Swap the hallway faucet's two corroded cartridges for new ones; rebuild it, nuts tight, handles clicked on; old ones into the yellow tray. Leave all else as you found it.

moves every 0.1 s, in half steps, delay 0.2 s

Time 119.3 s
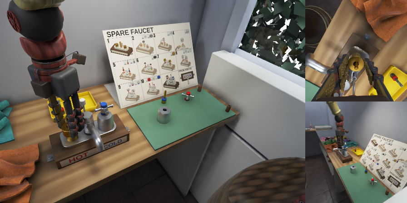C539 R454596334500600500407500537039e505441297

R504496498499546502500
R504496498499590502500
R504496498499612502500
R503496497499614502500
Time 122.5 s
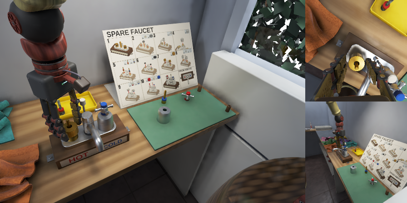C539 R454596334500600500542500591046e505442297

R504496498500390500500
R503496497500386500500
R503496497500386500500
R501496498501386498487
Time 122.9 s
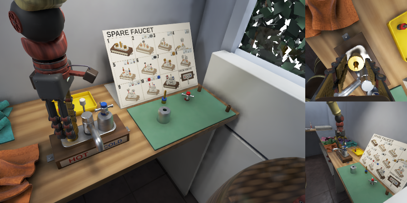C539 R454596334500600500474500596046e505442297

R503496500503386500500
R503498497500394500500
R504498498500432500500
R501496498500480500500
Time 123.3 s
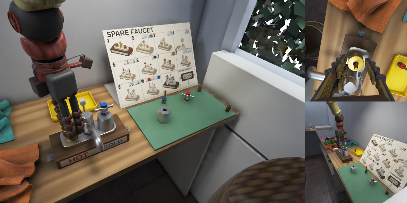C539 R454596334500600500417500556046e505442297

R501496498500540500500
R503496497500586500500
R503496497500610500500
R503496497499614502500
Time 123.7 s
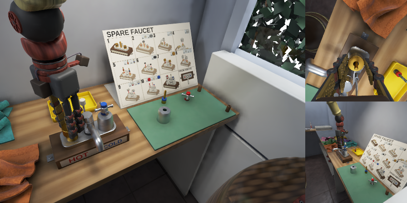C539 R454597334500600500417500556040e505442297

R503496497500616503490
R503496497500616503510
R503496497499614502506
R501496498499606502500
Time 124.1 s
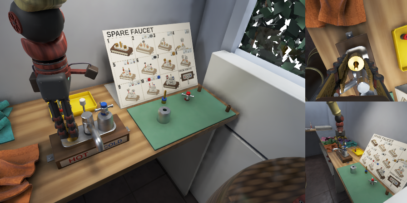C539 R454597334500600500484500599039e505442297

R501496498500568500500
R501496498500520500500
R504496498500460500500
R504496498500414500500
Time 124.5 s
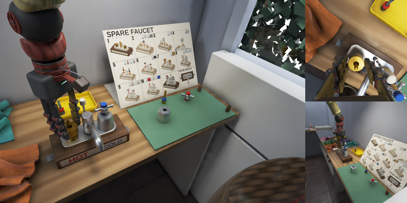C539 R453596334501600500541499591045e505442297

R504496498500390500500
R501496498500386500500
R501496498500386500500
R501498498500386500487
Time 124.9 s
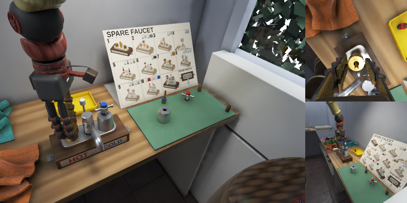C539 R454596334500600500484500599045e505442297

R503498500500386500500
R503496500500392500500
R503496497500430500500
R503496497
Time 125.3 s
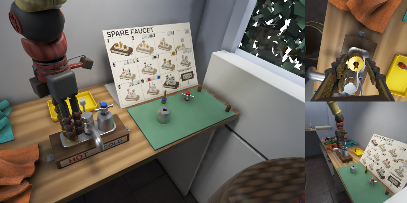C539 R454597334500600500417500556045e505442297

hold
hold
hold
hold
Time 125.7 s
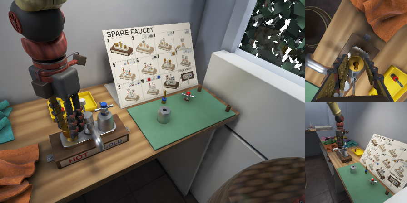C539 R454597334500600500407500538040e505442297

R504496498500544500490
R504496498500590500500
R504496498500612500500
R504496498500614500500
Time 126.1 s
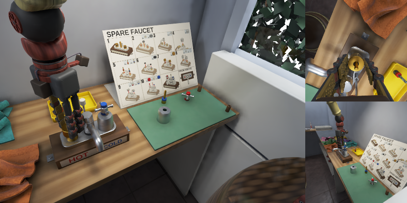C539 R454597334500600500417500556039e505442297

R503496497500614500500
R503496497502614501510
R503496497502614501507
R503496497499608502500
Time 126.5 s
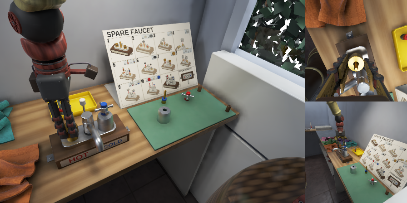C539 R454597334500600500493500600039e505442297

R503496497499570502500
R503496500500520500500
R503496500502458501500
R501496498502412501500
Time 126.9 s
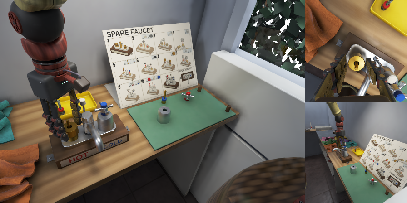C539 R454597334500600500542500591046e505442297

R501496498501390498500
R501496498501386498500
R501498498500386500500
R504498498500386500486
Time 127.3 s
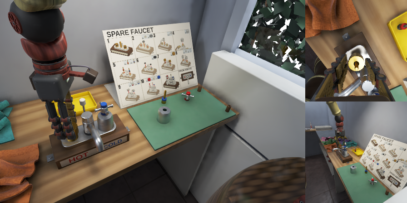C539 R454597334500600500484500599046e505442297

R503496500500386500500
R503496500500394500500
R501496498500432500500
R503496497500480500500
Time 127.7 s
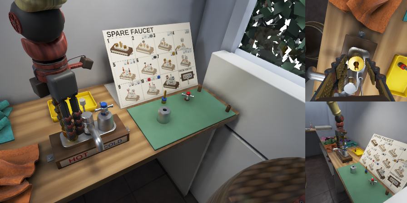C539 R454597334500600500413500549042e505442297

R503496497502540501500
R503496497502586501500
R503496497500610500500
R503496497499616502490
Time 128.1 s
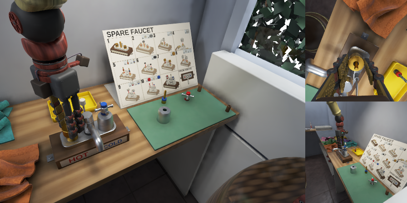C539 R454597334500600500423500563039e505442297

R503496497499616502500
R503496497499614502510
R503496497499614502507
R501496498499606502500
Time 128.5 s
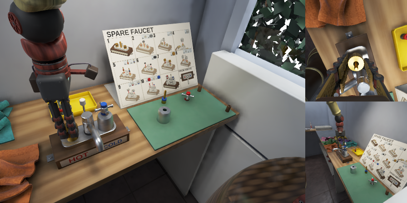C539 R454597334500600500483500599039e505442297

R501496498499568502500
R501496498500520500500
R504498498500460500500
R504498498500414500500
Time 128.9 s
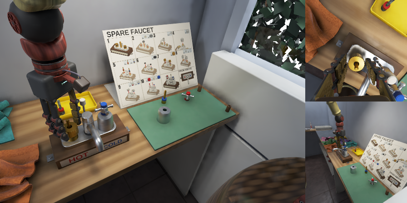C539 R454597334500600500542500591050e505442297

R504496498500390500500
R503496500500386500500
R501496498500386500500
R501496498500386500486
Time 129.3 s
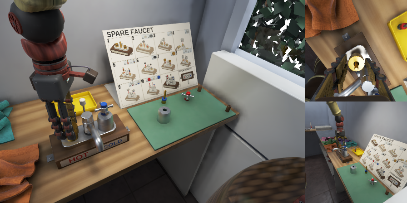C539 R454597334500600500474500597046e505442297

R501496498502386501500
R504496498502392501500
R504496498500430500500
R501496498500480500500
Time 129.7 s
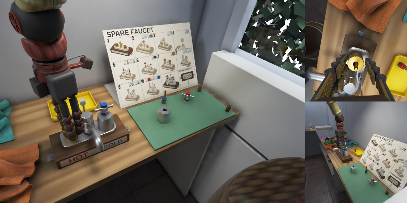C539 R454597334500600500413500548046e505442297

R501496498500542500500
R503498497500586500500
R503498497500610500500
R503496497500614500500
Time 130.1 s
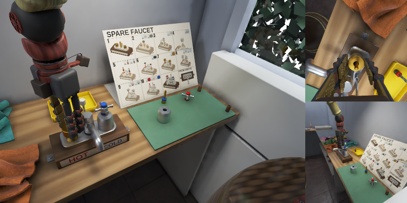C539 R454597334500600500417500556040e505442297

R503496497500614500490
R503496497499614502510
R501496498500614503506
R501496498500608503500
